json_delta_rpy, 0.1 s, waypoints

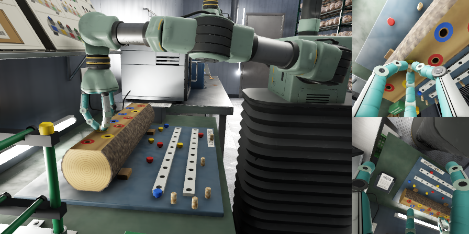R 362 -124 338, 0 0 -100, 0 100 0, 142, tips 0 -82 147, 71 41 147, -71 41 147. L 650 327 131, 0 0 -100, -35 -94 0, 11, tips 0 12 147, 12 -7 147, -13 -7 146. Base. Camera 392 957 331, 9 -96 -26, -100 -10 2

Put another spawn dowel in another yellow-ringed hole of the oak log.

{"right": {"position": {"x": -0.2, "y": 0.2, "z": 0.1}, "rotation": {"roll": 0.0, "pitch": -0.1, "yaw": 0.0}}, "left": {"position": {"x": -12.4, "y": 10.0, "z": 11.7}, "rotation": {"roll": 0.0, "pitch": 0.0, "yaw": -0.2}, "grip": 0.18, "thumb": {"thumb_x": 0.0, "thumb_y": 9.4, "thumb_z": -0.1}, "index": {"index_x": 6.3, "index_y": -4.2, "index_z": -0.1}, "middle": {"middle_x": -5.0, "middle_y": -3.0, "middle_z": 0.0}}, "base": {"forward": -0.5, "left": 0.0, "turn_left": 0.0}}
